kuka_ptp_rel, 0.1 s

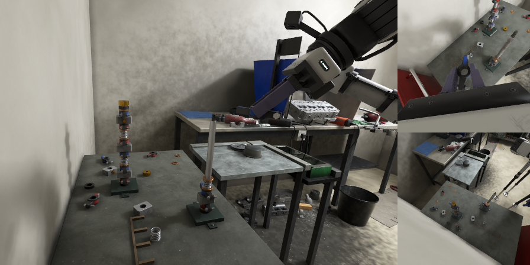R joints 30 110 -70 119 -108 95 86, 712 225 1121, 71 4 -71, 5 -100 0, 28. Torso joints 605. Base. Camera 724 634 1167, 22 -94 -25, -97 -25 8

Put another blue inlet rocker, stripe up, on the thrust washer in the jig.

PTP_REL {A1 -0.22, A2 0.29, A3 -1.12, A4 -1.70, A5 -0.57, A6 1.00, A7 2.06}
GRIP(0.4)
